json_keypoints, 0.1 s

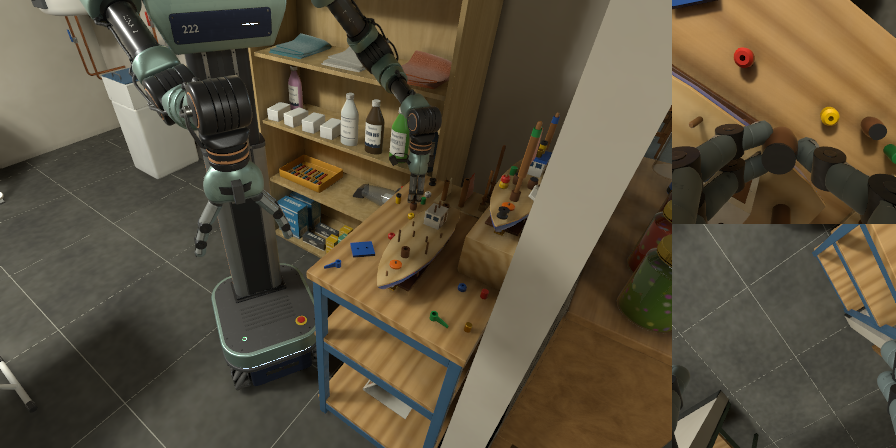R 614 -88 353, 0 0 -100, 0 100 0, 126, tips 0 -75 146, 12 74 147, -12 74 147. L 337 451 128, 3 -2 -100, -88 47 -4, 14, tips 0 15 145, 12 -16 146, -12 -15 146. Base. Camera 1148 -138 785, -73 30 -62, 38 92 0
{"right": {"points": [614.6, -87.7, 473.1, 614.4, -161.0, 353.3, 614.4, -14.9, 353.0], "thumb": [0.0, -74.9, 145.6], "index": [11.5, 73.7, 146.7], "middle": [-11.5, 73.7, 146.7]}, "left": {"points": [332.5, 453.4, 247.5, 321.8, 458.6, 126.9, 351.6, 442.8, 128.2], "thumb": [0.0, 15.4, 144.6], "index": [11.5, -15.7, 146.1], "middle": [-11.5, -15.2, 146.0]}, "base": [0.0, 0.0, 0.000]}

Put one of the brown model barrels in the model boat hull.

{"right": {"points": [614.9, -87.8, 472.9, 614.7, -161.1, 353.0, 614.7, -15.0, 352.8], "index": [11.5, 73.6, 146.8], "middle": [-11.5, 73.6, 146.8]}, "left": {"points": [378.5, 428.4, 259.4, 374.8, 431.3, 139.1, 391.5, 420.5, 140.0], "thumb": [0.0, 1.3, 138.8], "index": [11.5, -4.7, 142.0], "middle": [-11.5, -4.6, 142.2]}}
